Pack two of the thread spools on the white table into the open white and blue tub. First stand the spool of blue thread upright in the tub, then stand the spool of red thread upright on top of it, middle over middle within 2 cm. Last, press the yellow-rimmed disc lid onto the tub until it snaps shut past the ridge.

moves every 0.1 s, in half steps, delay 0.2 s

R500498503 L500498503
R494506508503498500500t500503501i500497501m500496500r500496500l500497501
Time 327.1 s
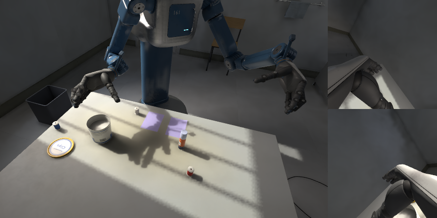C541 R435620397527526407407481468136t521485675i530648677m506649678r482650673l460647646e413647564 L617597393419528448443483580136t521515675i530352677m506351678r482350673l460353646e637635544

R484518515508494500500t500505501i500498501m500499500
R473534526516488499500t500514503i500493502m500496500
R461550537521484499500t500501500i500499500m500498500l500501500e403422540
R452560543525482501500e389400543
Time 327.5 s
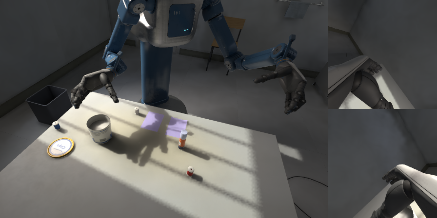C541 R434623398529529409408482465136t521489676i530645678m506647678r482646673l460644647e410645566 L617597393419528448443483580136t521515675i530352677m506351678r482350673l460353646e637635544

R451566544527482499500e387390536
R452564543527482499500
R454566541528482501500t500499500
R458556537525484501500l500499500
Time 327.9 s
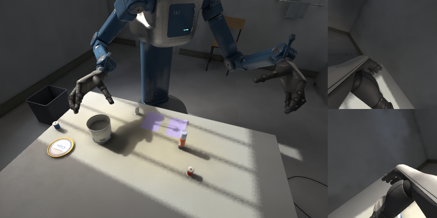C541 R425637407541543420413491451132t522489676i530640680m506645678r482646673l460645647e390626575 L617597393419528448443483580136t521515675i530352677m506351678r482350673l460353646e637635544

R468542530520486500500e450428506
R481524521511492500500e479464504
R493508510l500499501e494490500
Rl501498502e499500496
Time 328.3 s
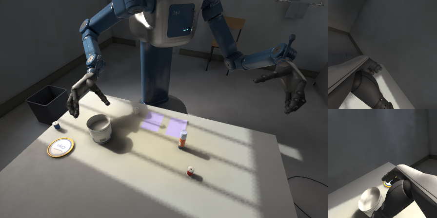C541 R418648414549554432419499441133t521488676i530640680m506645678r482646673l460644647e375607578 L617597393419528448443483580136t521515675i530352677m506351678r482350673l460353646e637635544

R500498503501500501500l500499501e500504494
Rl500501499
hold
hold
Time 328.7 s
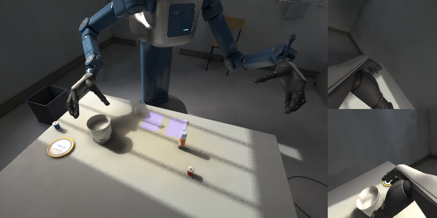C541 R417649414549556433420500440133t521488676i530640680m506645678r482646673l460643648e375605579 L617598393419528448443483580136t521515675i530352677m506351678r482350673l460353646e637635544

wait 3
R503496503
hold
hold
R501498501
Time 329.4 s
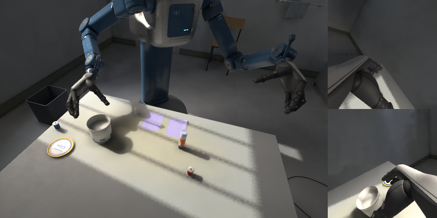C541 R417649415549556433420500441133t521488676i530640680m506645678r482646673l461639650e374605579 L617597393419528448443483580136t521515675i530352677m506351678r482350673l460353646e637635544

R509508492
R517524478
R531544462
R539556451e524568441
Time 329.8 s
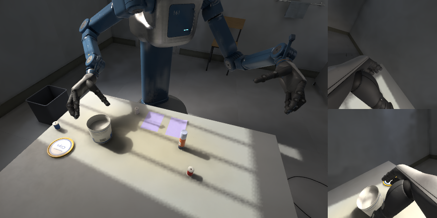C541 R418650413549556433420500440133t521488676i530640680m506645678r482646673l461639650e375606578 L617597393419528448443483580136t521515675i530352677m506351678r482350673l460353646e637635544

R542558449
R538552450t500502500m500498500r500498500l499497502
R532542458t500506500i500502498m500495500r500495500l499494503
R526530467m500495500r500495500e519538457
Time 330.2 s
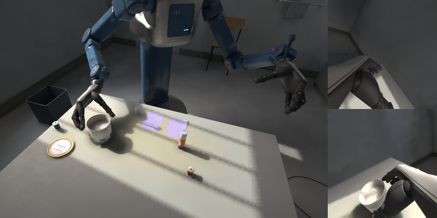C541 R425660405550556433420500440133t521488676i530640680m506645678r482646673l461639650e380619569 L617597393419528448443483580136t521515675i530352677m506351678r482350673l460353646e637635544

R517514483t500505500m500495500r500495500
R507504496t500506500i500508498m500495500r500495500l500496501
Rt500506500m500495500r500495500l500496502
Rt500505500m500495500r500495500
